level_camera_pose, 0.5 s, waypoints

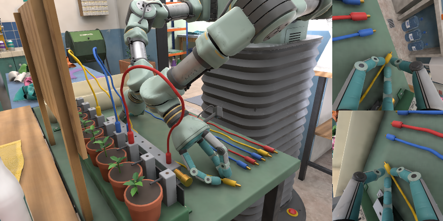R -164 326 799, -38 65 66, 32 76 -57, 14, tips 0 -15 147, 13 8 147, -13 8 146. L 104 327 412, 56 65 -52, 48 -76 -44, 15, tips 0 16 146, 13 -7 147, -13 -8 146. Base. Camera 348, -2 38 93, 100 5 0
R459581450462565566532576443014t500500500i500500500m500500500 L526582353556565448548424456015t500500500i500500500m500500500 B500500500

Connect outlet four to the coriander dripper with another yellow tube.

R459583450462564566532576444015i500501500m500501500 L526584353556565448548424456015m500499501
